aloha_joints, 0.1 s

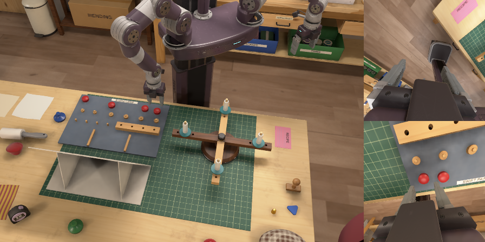R joints 70 40 54 116 0 -29 -35, 113 -332 83, 0 1 -100, -57 -82 -1, 49. L joints 35 7 20 127 0 26 -35, 285 344 313, 0 0 -100, 0 -100 0, 94. Torso joints 943. Base. Camera 1168 -665 1311, -57 25 -78, 42 91 -1
[0.607, 0.125, 0.356, 2.210, -0.001, 0.452, -0.606, 1.00, 1.214, 0.701, 0.939, 2.020, 0.001, -0.508, -0.606, 0.52, 0.943, 0.000, 0.000, 0.000]

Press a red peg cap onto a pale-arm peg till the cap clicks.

[0.607, 0.125, 0.356, 2.210, -0.002, 0.452, -0.605, 1.00, 1.214, 0.699, 0.939, 2.022, 0.002, -0.508, -0.606, 0.52, 0.943, 0.000, 0.000, 0.000]
